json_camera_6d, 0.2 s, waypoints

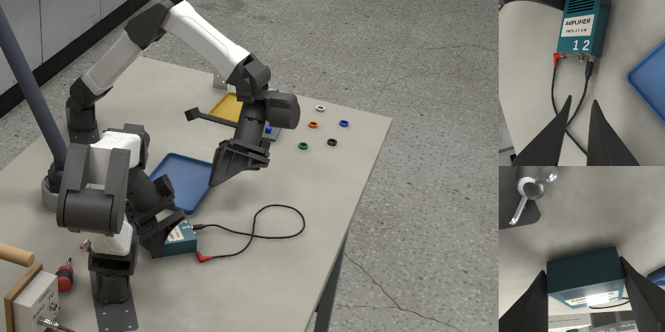R -194 145 1628, 40 64 65, -32 -57 76, 75. L -72 30 1701, -26 94 -22, -33 13 94, 22. Camera 1052, 10 -83 -55
{"right": {"position": [-0.194, 0.145, 1.628], "rotation": [-0.858, 0.513, 0.027, -0.318, -0.571, 0.757], "gripper": 0.075}, "left": {"position": [-0.072, 0.030, 1.701], "rotation": [-0.910, -0.311, -0.275, -0.327, 0.128, 0.936], "gripper": 0.022}}

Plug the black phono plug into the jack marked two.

{"right": {"position": [-0.194, 0.145, 1.628], "rotation": [-0.857, 0.514, 0.027, -0.318, -0.571, 0.756], "gripper": 0.075}, "left": {"position": [-0.072, 0.030, 1.701], "rotation": [-0.910, -0.310, -0.274, -0.326, 0.129, 0.937], "gripper": 0.022}}
